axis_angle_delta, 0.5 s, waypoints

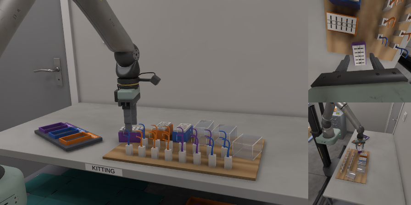R 493 -166 62, 0 0 -100, -96 -27 0, 62. Base. Camera -343 -639 359, 88 41 -23, 41 -91 -5

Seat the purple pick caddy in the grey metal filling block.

position: 0.0 0.0 -2.6; rotation: -0.99 -0.16 0.00 0.5
